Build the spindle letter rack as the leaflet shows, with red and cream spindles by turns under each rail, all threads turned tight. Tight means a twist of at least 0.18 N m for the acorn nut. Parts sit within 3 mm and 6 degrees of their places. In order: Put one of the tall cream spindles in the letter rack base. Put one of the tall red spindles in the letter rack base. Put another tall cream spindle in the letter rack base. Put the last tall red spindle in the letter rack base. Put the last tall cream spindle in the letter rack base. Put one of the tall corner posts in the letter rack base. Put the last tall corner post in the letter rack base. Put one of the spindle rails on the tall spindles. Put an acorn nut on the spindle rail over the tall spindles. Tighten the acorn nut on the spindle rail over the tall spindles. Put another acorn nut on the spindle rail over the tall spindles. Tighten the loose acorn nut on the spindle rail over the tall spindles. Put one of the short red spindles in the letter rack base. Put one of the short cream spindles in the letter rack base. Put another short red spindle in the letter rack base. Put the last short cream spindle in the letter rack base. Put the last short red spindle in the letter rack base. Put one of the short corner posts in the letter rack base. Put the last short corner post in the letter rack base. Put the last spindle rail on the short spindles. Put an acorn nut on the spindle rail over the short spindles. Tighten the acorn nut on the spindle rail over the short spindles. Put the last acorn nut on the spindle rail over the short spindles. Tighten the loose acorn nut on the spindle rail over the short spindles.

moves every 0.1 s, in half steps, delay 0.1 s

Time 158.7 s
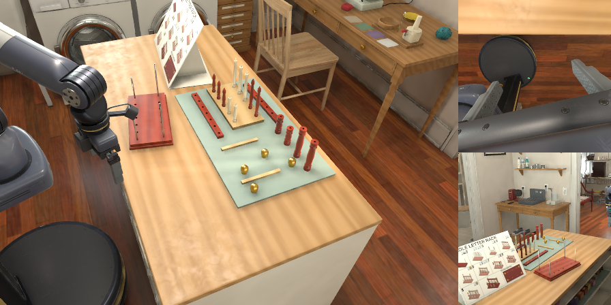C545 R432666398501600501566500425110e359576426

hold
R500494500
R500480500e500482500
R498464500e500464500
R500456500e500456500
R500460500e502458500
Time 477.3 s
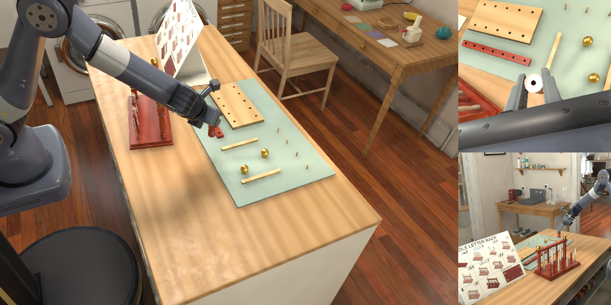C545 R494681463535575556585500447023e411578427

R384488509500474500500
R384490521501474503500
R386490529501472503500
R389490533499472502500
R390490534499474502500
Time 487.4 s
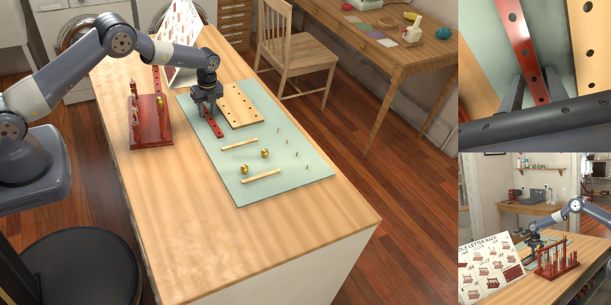C545 R488719515500600500591500541031e428618473

hold
hold
hold
R499494497
R498482496
R492458493
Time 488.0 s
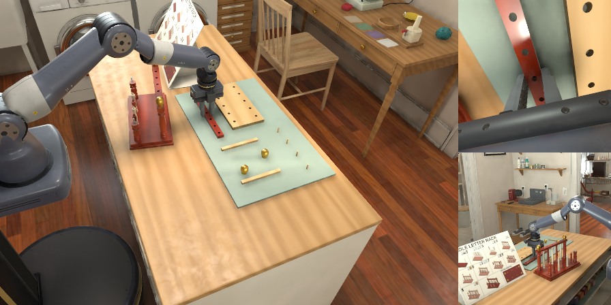C545 R488718515499600500591501541023e427617473

R483432486500504500500
R476414481500506500500
R474404478500506500500
R467400476500506500500
R463402476500506500500
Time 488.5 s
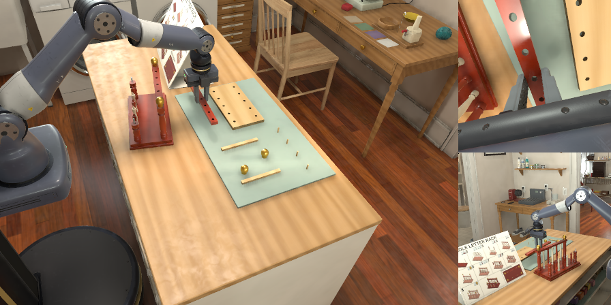C545 R482695511500600501593500537023e419598467

R454408476499506502500
R442412476499506502500
R431424476500506500500
R419438476500506500500
R408450479500506500500
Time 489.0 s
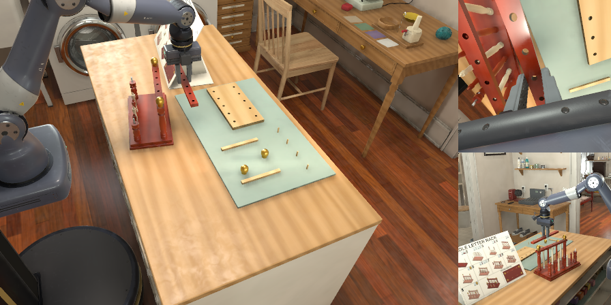C545 R465673505500600501595500531023e402580458

R401464480499506502500
R398478480499506502500
R396488484500506500500
R399506487500506500500
R401526491500506500500
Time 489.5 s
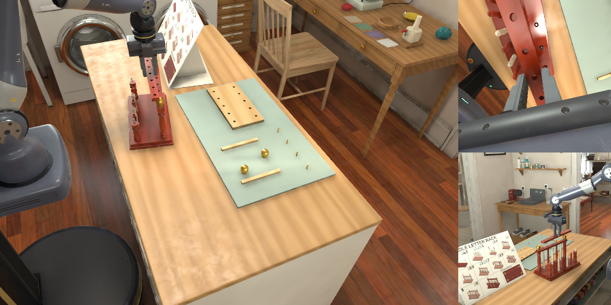C545 R437668502501600500597499526023e384569449

R419552497499506502500
R447576504499506502500
R474582508
R494570510500502500500
R502544508503502499500
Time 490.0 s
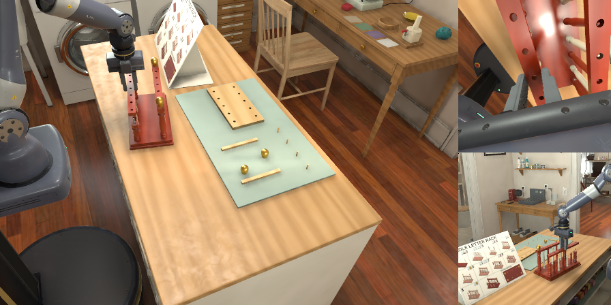C545 R424685503500600499598500521023e383570453

R502518501
hold
hold
hold
R500498500499500502500
R496500502
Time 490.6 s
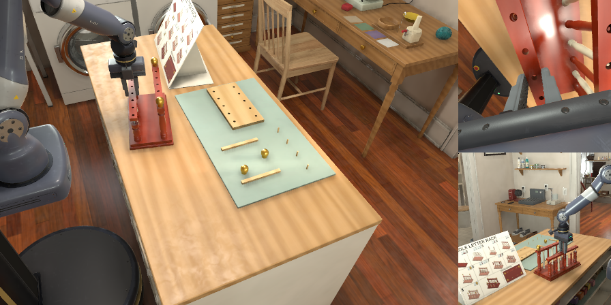C545 R425689504500600500598499521023e385572456

R496502502499500502500
R497504501
R500506500
R501508498
R499510497
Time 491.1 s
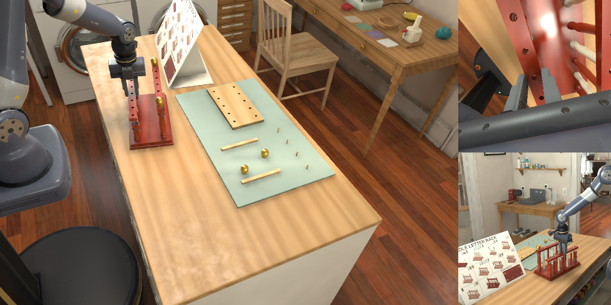C545 R424690505499600500598501521023e386572457

R499510497
R499510497
R499510497
R499510497
R499510497
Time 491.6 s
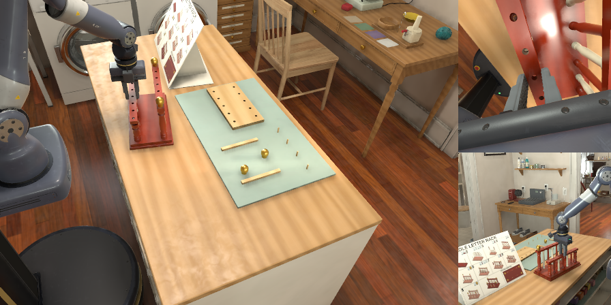C545 R424693504499600500598501521023e387574459

R501510498
R501508498
hold
R499498497
hold
hold
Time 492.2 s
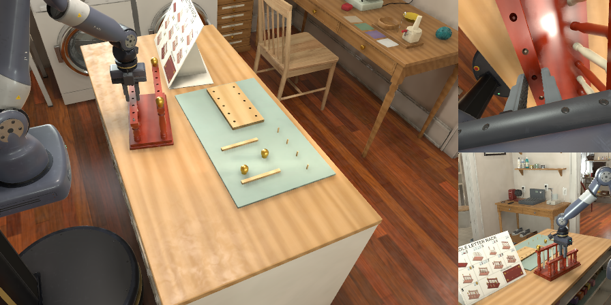C545 R424695504499600500598501521023e388574460

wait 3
R500500500500500500510
R500500500500500500508
hold
R499498497
R499488497
R499466497
